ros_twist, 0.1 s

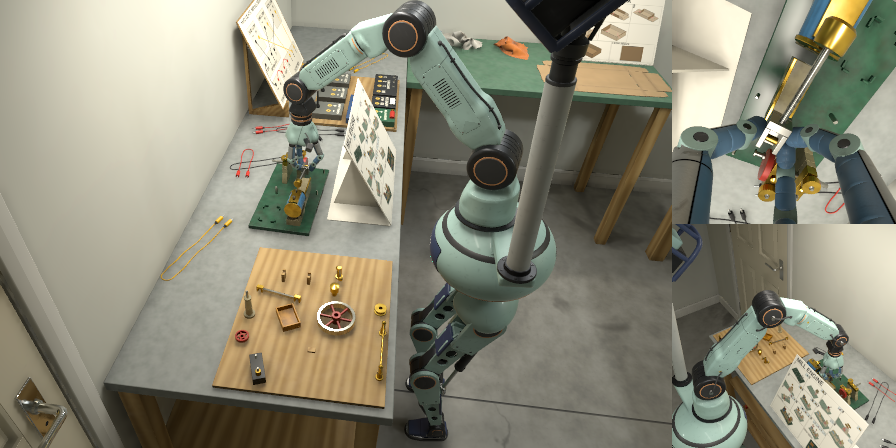R 501 -155 984, -1 0 -100, 99 -12 -1, 13, tips 0 -26 146, 7 6 143, -7 6 143. Base. Camera 266 1120 1853, 8 -76 -65, -99 -12 3

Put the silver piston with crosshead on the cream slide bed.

twist: {linear: {x: 0.008, y: -0.052, z: -0.069}, angular: {x: 0.03, y: -0.01, z: 0.16}}
gripper: {position: 0.000}
thumb: {thumb_x: 0.000, thumb_y: 0.000, thumb_z: 0.000}
index: {index_x: 0.000, index_y: 0.000, index_z: 0.000}
middle: {middle_x: 0.000, middle_y: 0.000, middle_z: 0.000}
cmd_vel: {linear: {x: 0.000, y: 0.000}, angular: {z: 0.00}}
